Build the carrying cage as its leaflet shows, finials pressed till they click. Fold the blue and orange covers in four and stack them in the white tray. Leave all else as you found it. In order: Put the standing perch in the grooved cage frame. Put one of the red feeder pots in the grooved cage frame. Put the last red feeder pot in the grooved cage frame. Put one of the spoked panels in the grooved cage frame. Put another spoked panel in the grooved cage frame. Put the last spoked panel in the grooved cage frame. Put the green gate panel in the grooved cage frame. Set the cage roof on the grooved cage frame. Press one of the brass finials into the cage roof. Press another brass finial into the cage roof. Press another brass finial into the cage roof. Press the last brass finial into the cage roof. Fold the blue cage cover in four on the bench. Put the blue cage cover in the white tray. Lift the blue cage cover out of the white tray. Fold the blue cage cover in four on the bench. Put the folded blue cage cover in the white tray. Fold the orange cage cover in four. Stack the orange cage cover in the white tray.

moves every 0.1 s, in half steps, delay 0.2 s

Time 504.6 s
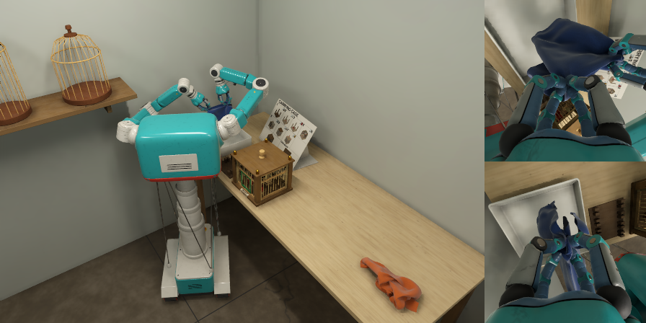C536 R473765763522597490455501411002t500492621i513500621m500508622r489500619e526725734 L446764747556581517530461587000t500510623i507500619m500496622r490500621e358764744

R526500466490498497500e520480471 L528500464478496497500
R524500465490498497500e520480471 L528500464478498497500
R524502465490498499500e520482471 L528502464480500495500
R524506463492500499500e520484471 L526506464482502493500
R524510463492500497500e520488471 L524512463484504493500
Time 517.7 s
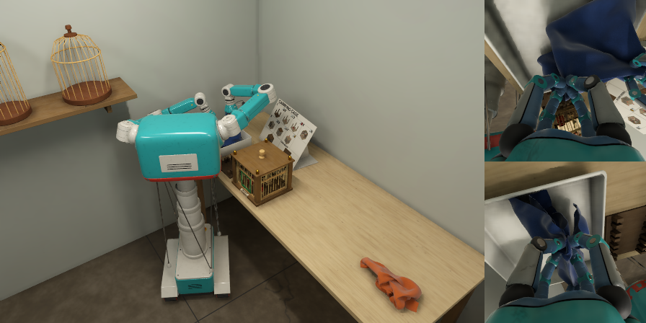C536 R482801767508599487458492410002t500492621i512500621m500508622r489500619e534733730 L455800749538592495530493595000t500510622i507500619m500496622r490500621e367775739

hold
hold
hold
hold
hold
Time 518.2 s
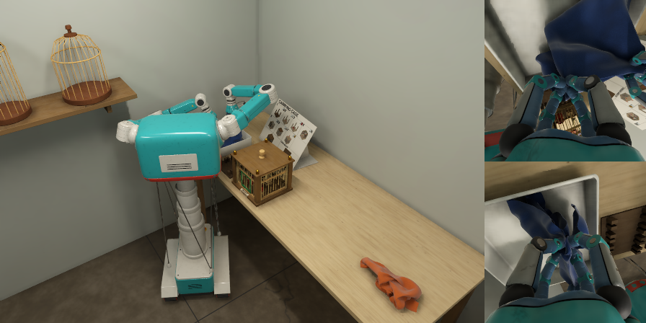C536 R483801765509599486458491410002t500492621i512500621m500508622r489500619e535733730 L456800748539592495530492595000t500510622i507500619m500496622r490500621e367775739

hold
hold
hold
hold
hold
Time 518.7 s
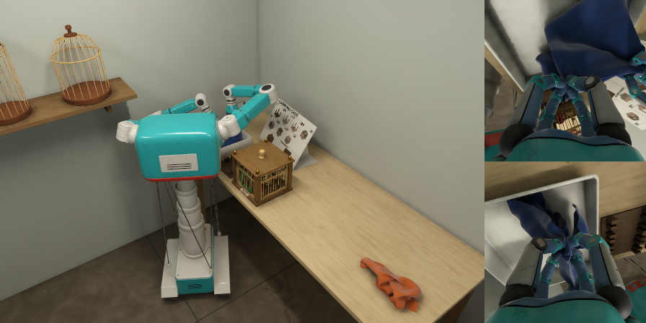C536 R483801765509599486458491410002t500492621i512500621m500508622r489500619e535733730 L456800748539592495530492595000t500510622i507500619m500496622r490500621e367775739

hold
hold
hold
hold
hold
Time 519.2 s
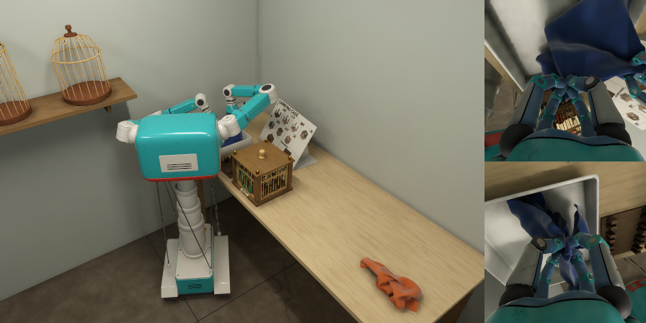C536 R483801765509599486458491410002t500492621i512500621m500508622r489500619e535733730 L456800748539592495530492595000t500510622i507500619m500496622r490500621e367775739

hold
hold
hold
hold
hold
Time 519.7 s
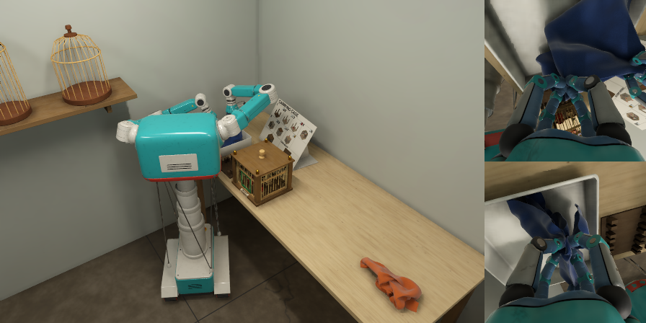C536 R483801765509599486458491410002t500492621i512500621m500508622r489500619e535733730 L456800748539592495530492595000t500510622i507500619m500496622r490500621e367775739

hold
hold
hold
R503496512e492494505 L501496512
R504494526 L504494524
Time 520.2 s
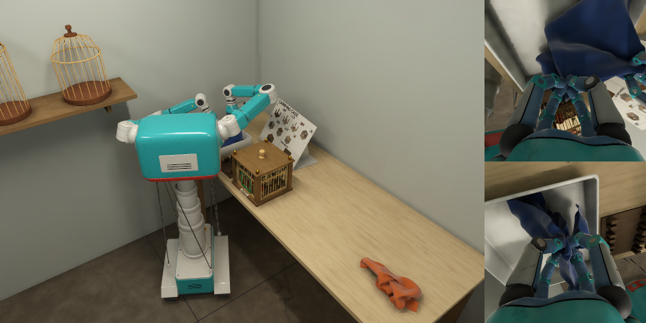C536 R483801765509599486458491410002t500492621i512500621m500508622r489500619e535733730 L456800748539592495530492595000t500510622i507500619m500496622r490500621e367775739

R504494534500500498500 L506494528
R504496532 L506494528
R504496530 L504494526502500500500
R502496528500500500500 L502496526
R500496526 L500496524
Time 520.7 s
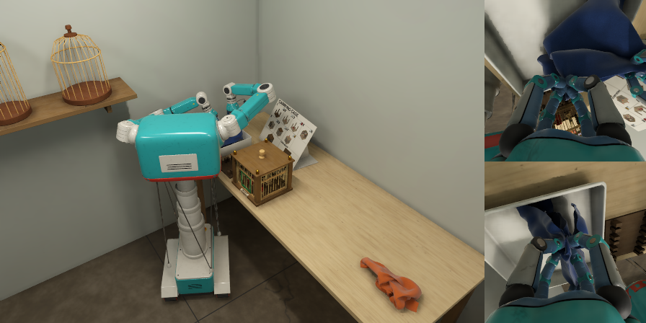C536 R483800773510599486458491410002t500492621i512500621m500508622r489500619e531733733 L458800755539592495530492595000t500510622i507500619m500496622r490500621e369772739

R498496524 L499496522502500500500
R497496522 L499496520
R495498522 L497498520
R493504520 L495502518502500502500
R493508520502500500500 L493508518502500504500
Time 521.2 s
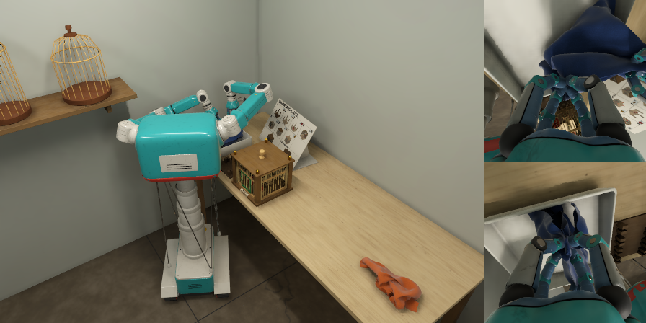C536 R483800780510599486458491410002t500492621i512500621m500508622r489500619e527734736 L458800761539592496530491595000t500510622i507500619m500496622r490500621e371769739

R493514518 L493516516502500504500
R493520518504500502500 L495522514502502504500
R493524516 L495526514500500504500e500496500
R495524514 L495526514500500504500e500496500
R496516508502500500500 L496516508e500500500
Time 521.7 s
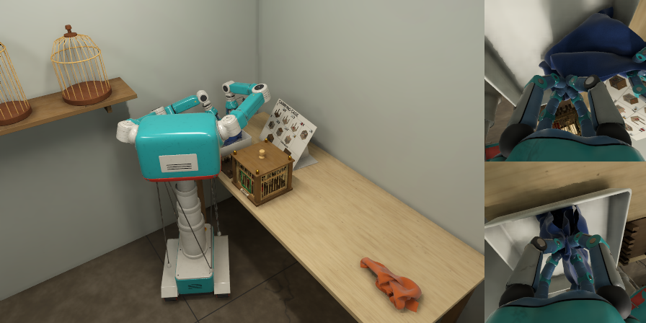C536 R481804785509599487458492410002t500492621i512500621m500508622r489500619e524737739 L456804766536593497531491595000t500510622i507500619m500496622r490500621e372768739

L498504500
hold
hold
hold
hold
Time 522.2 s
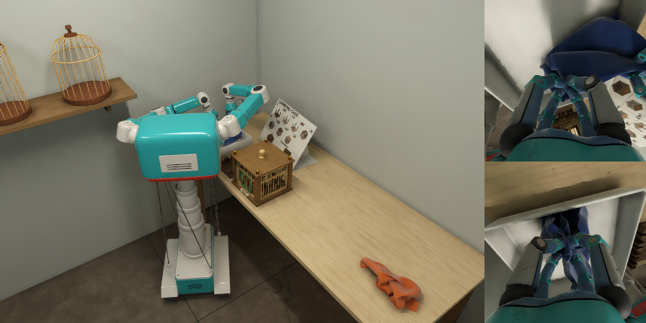C536 R480808787508599488458493410002t500492621i512500621m500508622r489500619e523739740 L455808768535594497531492595000t500510622i507500619m500496622r490500621e372768739

hold
R498498500 L498498500502500500500
R496500504502500502500 L496500504502500502500
R494502506 L494502506
R496504506 L494502506502500502500
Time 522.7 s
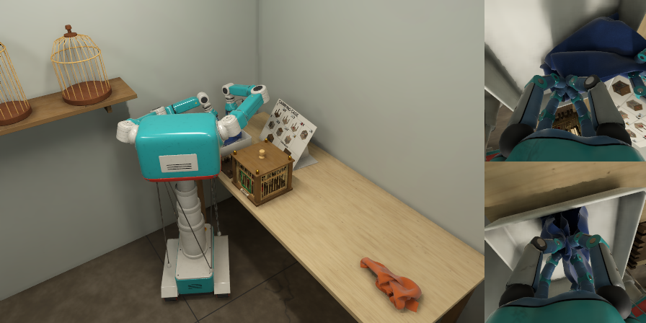C536 R480808787508599488458493409002t500492621i512500621m500508622r489500619e523739741 L455808769534594498531491595000t500510622i507500619m500496622r490500621e371768739

R494504506502500500500 L492504505
R494504506 L492504505502500504500
R494502506502500502500 L492502505
R496502506502500502500 L494502506
R494504506 L494504506502498502500
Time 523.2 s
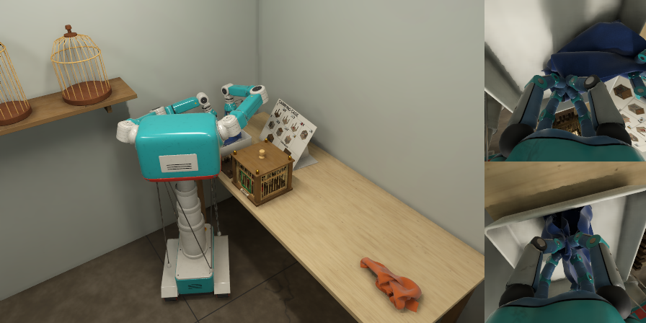C536 R478809789507599489458493409002t500492621i512500621m500508622r489500619e522740742 L453809770532595499531491595000t500510622i507500619m500496622r490500621e371768739

R494504506502500500500e492500505 L494504506502498504500
R494504506e492494503 L492502505
R494502504502500502500e494498504 L494502504502500502500
R494504504502500502500e498506502 L492504503502500502500
R496504504 L494504506
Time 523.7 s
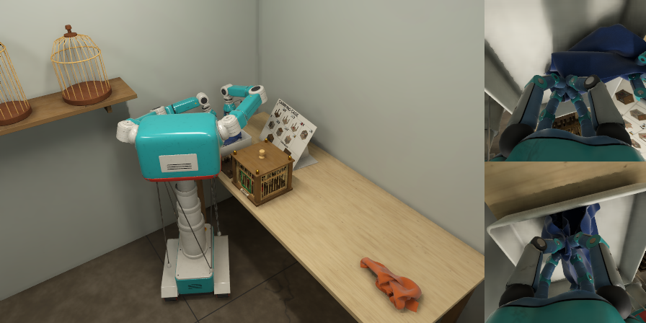C536 R476811791506599491458494409002t500492621i512500621m500508622r489500619e520740743 L451811772530595500530491595000t500510622i507500619m500496622r490500621e371768739

R496504504502500500500 L494504506500500504500
R494504506 L492504503502500504500
R494504506502502502500 L494502502
R494504504 L492504503502500502500
R494504504502500500500 L492504503
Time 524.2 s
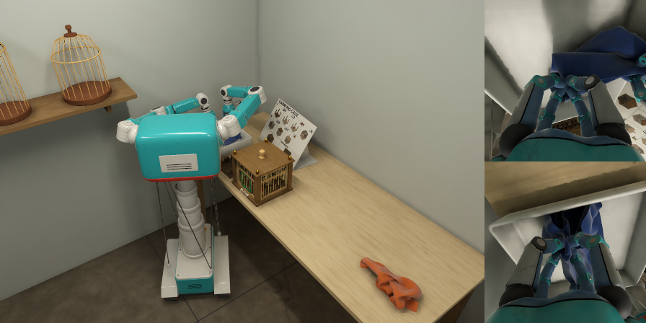C536 R475813793505600492459495409002t500492621i512500621m500508622r489500619e519742744 L450813774527596501531490595000t500510622i507500619m500496622r490500621e371768739

R494504504 L494504504502500504500
R496504504502500500500 L494504504
R496504504502500502500 L494504504
R494504504502500502500 L492504503502500502500
R494504504 L492506503502500504500
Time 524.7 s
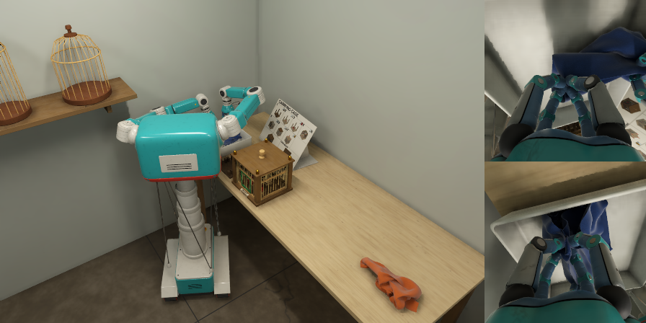C536 R473815794504600493458496409002t500492621i512500621m500508622r489500619e517743745 L448815776525597502531490595000t500510622i507500619m500496622r490500621e370768739

R494504502502500500500 L492506503
R496504502 L494504502502500504500
R494506502502500500500 L492504501
R494506504 L494504502
R496504504502500502500 L492506503500500502500
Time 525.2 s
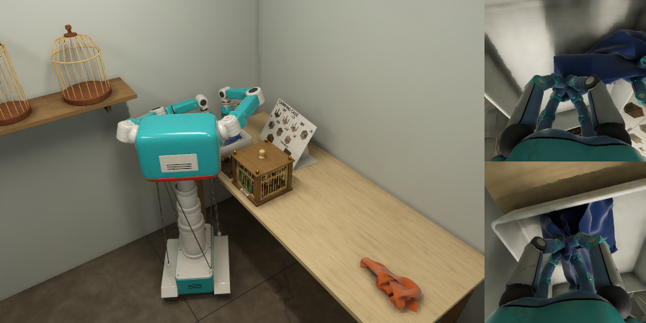C536 R471817795503600494458496409002t500492621i512500621m500508622r489500619e516744745 L446817777522597503531490595000t500510622i507500619m500496622r490500621e370769739

R496504502 L492506503502500504500
R496506502 L494506502
R494506504502500500500 L494506502502500502500
R494504504 L492506501502498504500
R496504502502500500500 L492506501
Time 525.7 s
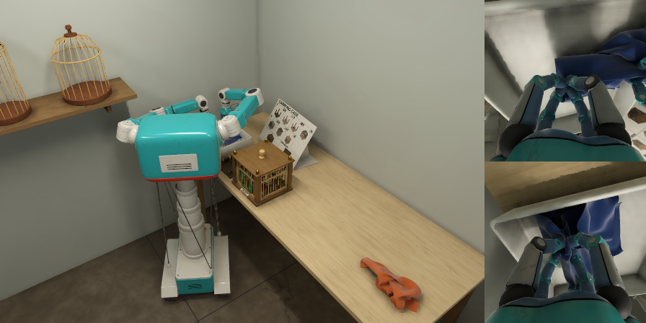C536 R470820796502600495459497409002t500492621i512500621m500508622r489500619e515746746 L444819778521598504531489594000t500510622i507500619m500496622r490500621e370769739

R496506502 L494506500
R496506502502500502500 L494508502500500502500
R498506500 L496508502502502504500
R498506500502502500500 L496506500502500504500
R496506502502502500500 L494506500502500504500
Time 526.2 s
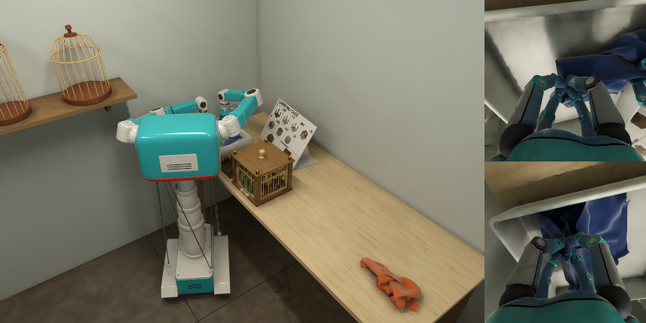C536 R468822797501600497459498409002t500492621i512500621m500508622r489500619e514748747 L442822779518598505530489595000t500510622i507500619m500496622r490500621e370770739

R494508502502500500500 L492508501
R498508500 L496508500
R500508500502500502500 L496506500502500502500
R496506502 L494506500
R496506502502500500500 L494508500502500504500
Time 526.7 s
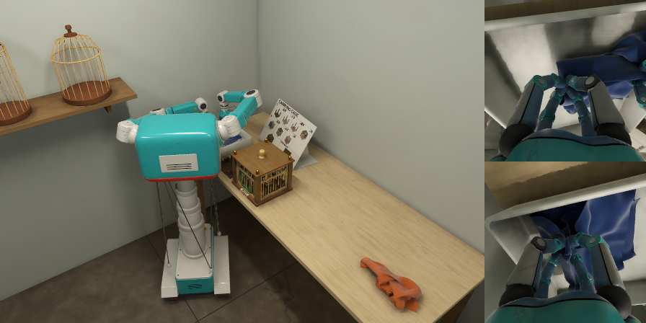C536 R467825797501600498458499409002t500492621i512500621m500508622r489500619e513749747 L441824780516599506531489594000t500510622i507500619m500496622r490500621e370771739

R498508500502500500500 L496508500
R500508500 L496508500
R498508500 L496508500500500502500
R496508500502500500500 L494508500
R500508500 L496508500502500502500
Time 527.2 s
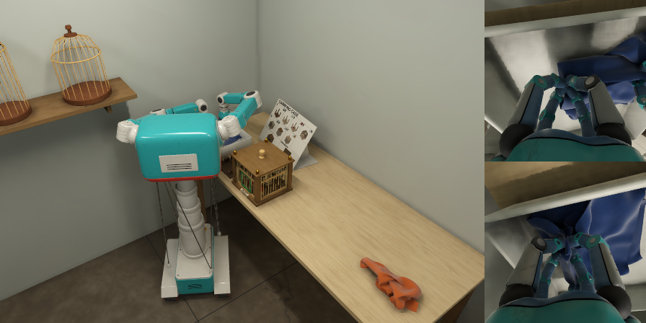C536 R466827798500600499459499409002t500492621i512500621m500508622r489500619e512751747 L440827781514599507531489594000t500510622i507500619m500496622r490500621e370772739

R500508500 L496508500502500504500
R498506500502500500500 L496508498
hold
hold
hold
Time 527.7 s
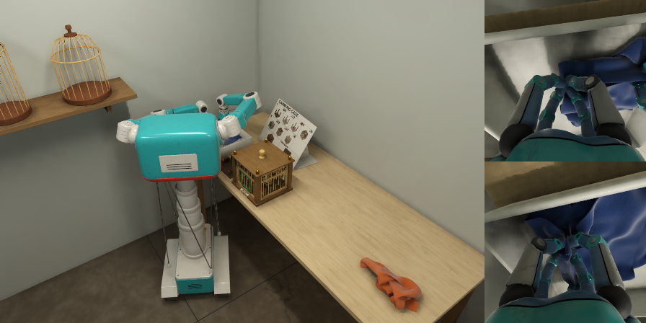C536 R465830798500600500459500409002t500492621i512500621m500508622r489500619e512752748 L439830781512599508531489594000t500510622i507500619m500496622r490500621e371773738

Rt500517488i476500484m500474480r522500486 Lt500479486i480500485m500527477r526500481
Rt500508493i485500490m500484488r513500492 Lt500488492i489500492m500516487r516500489
Rt500493500i501500499m500504498r497500500 Lt500505498i506500500m500494497r498500498
Rt500483502i512500502m500516501r486500503 Lt500515501i518500504m500480501r485500502
Rt500482503i514500503m500518502r484500504 Lt500517501i520500505m500478501r483500502
Ri513500503m500516503r486500504 Lt500513501m500480502r485500502
Rt500495500i506500501m500507501r494500501 Lt500505500i507500501m500491501r493500501
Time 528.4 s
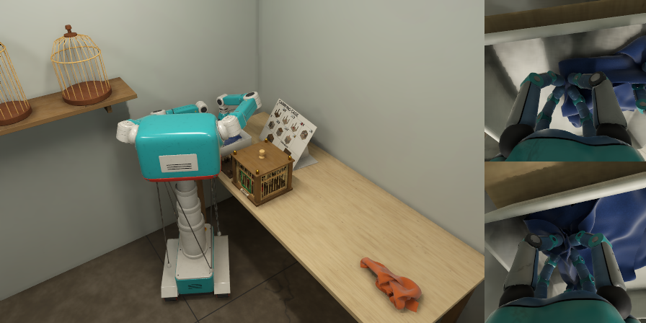C536 R465830798500600500459500409027t500479623i520500622m500519622r479500622e512752748 L439830781512599508531489594026t500522623i520500622m500482622r480500622e371773738

Rt500499500r499500500 Li502500500m500498500r498500500
Lt500499500m500501500
Ri499500500 Lr501500500
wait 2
R500478498 L500478498
R498460498e502472498 L498458498500498500500
R498450498500500502500 L498448498
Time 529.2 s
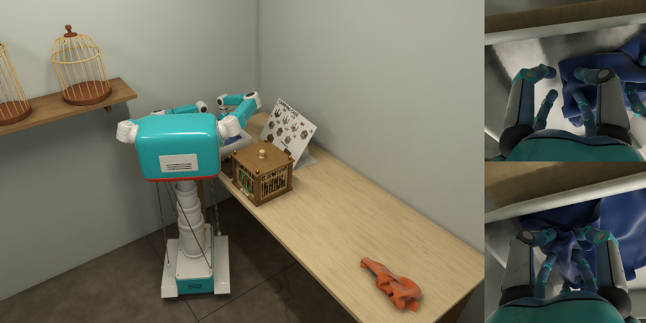C536 R465830798500600500459500409039t500474623i526500623m500526623r474500623e513752747 L439830781512599508532489594038t500526623i526500623m500474623r474500623e371772739

R498452498 L496450498
R500452500 L496452496500500498500
R500452498 L494454494
R500452496 L491452491502500498500
R502454496 L489454489502500498500
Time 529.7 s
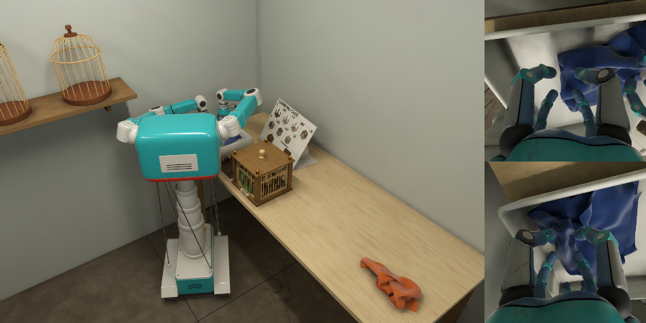C536 R465818798499600500459500409039t500474623i525500623m500526623r474500623e514745747 L438817781512599508530488595038t500526623i526500623m500474623r474500623e367767741

R500452498 L487454487
R500454496 L485454485500500498500
R502454494 L483454485
R504456494 L483458485502500498500
R500472496 L489474487
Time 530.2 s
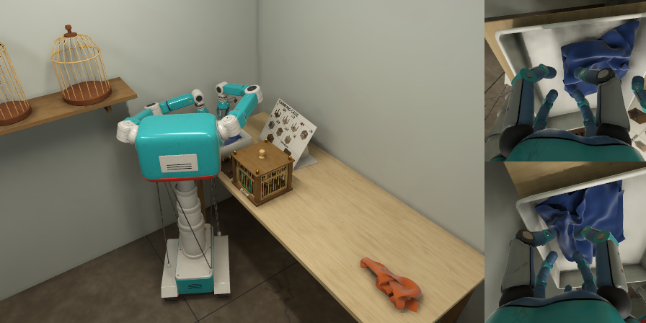C536 R465806798499600500459500409039t500474623i525500623m500526623r474500623e515739745 L435806778514599509530487594038t500526623i526500623m500474623r474500623e360763744

R498488498
hold
hold
hold
R507498480500516500500t500505500i496500500m500496500r504500500e512492493
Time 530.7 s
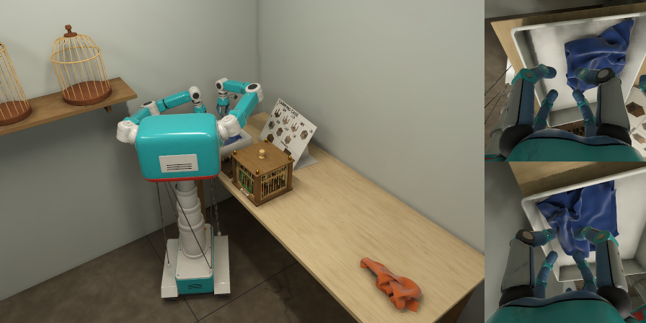C536 R465801798499600500459500409039t500474623i525500623m500526623r474500623e515738745 L433802776515598510530486594038t500526623i526500623m500474623r474500623e358762744

R514500465500532500500i495500500m500495500r505500500e525486484 Le502506498
R517502457500538500500t500505500i495500500r505500500e531488480
R515506457498538500500t500505500i495500500m500495500r505500500e527492482
R513508461498536500500t500505500i495500500m500495500r505500500
R513508461500536500500t500505500i495500500m500495500r505500500
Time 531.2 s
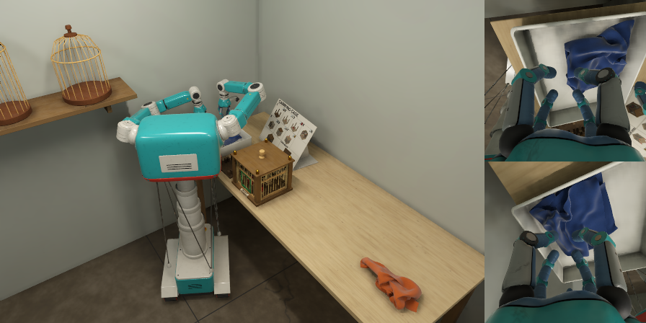C536 R468802791500600500440500420029t500479623i521500623m500522623r478500623e521735741 L433802776515598510530486594038t500526623i526500623m500474623r474500623e358762744

R513508461500538500500t500505500i495500500m500495500r505500500
R513510461500538500500t500505500i495500500m500495500r505500500 L500496498
R510512463500538500500t500505500i495500500m500495500r505500500
R510514463500538500500t500505500i495500500m500495500r505500500
R508516462498536500500t500504500i495500500m500494500r506500500
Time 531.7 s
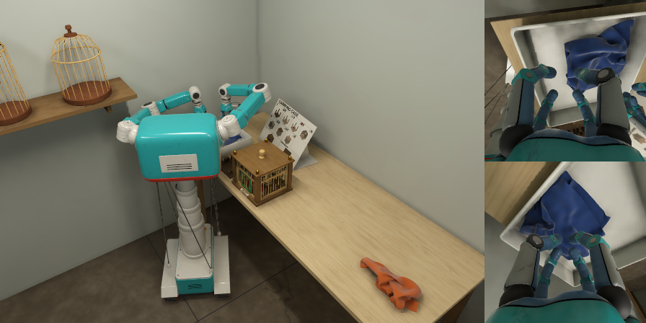C536 R472806780500600500414500449013t500488623i514500623m500514623r486500623e528735736 L433801776515598510530486594038t500526623i526500623m500474623r474500623e358762744

R508516464500536500500t500503498i496500498m500496498r504500498
R506518466500538500500t500509495i486500493m500487493r513500493
R504522466500538500500t500501500i499500500m500499500r502500500
R504526466500538500500t500499501e508500493
R504528466500538500500
